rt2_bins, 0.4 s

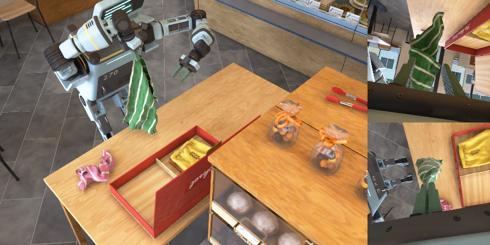R 411 -65 522, -1 25 -97, 100 0 -1, 2. L 406 181 276, 0 -87 -50, 100 0 0, 50. Base. Camera 1579 -834 1433, -54 48 -69, 68 73 -2

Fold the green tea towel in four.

0 128 128 128 128 128 128 242 128 128 128 128 128 128 138 128 128 128
